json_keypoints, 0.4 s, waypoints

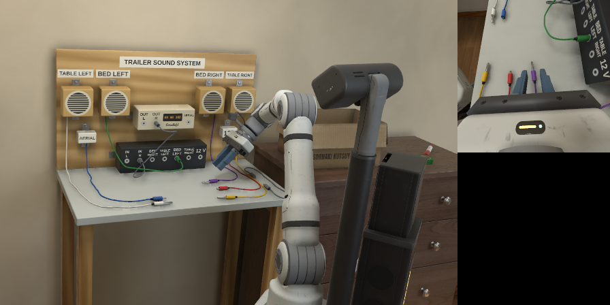R 465 -339 65, 43 54 -72, 78 -62 1, 26. Base. Camera -257 1293 686, 37 -88 -31, -91 -41 9
{"arm": {"points": [412.6, -403.4, 151.5, 446.7, -324.8, 64.3, 482.7, -353.3, 64.8]}, "base": [0.0, 0.0, 0.000]}

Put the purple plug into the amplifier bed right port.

{"arm": {"points": [420.1, -401.1, 101.2, 449.9, -318.6, 16.1, 487.7, -344.5, 16.6]}}
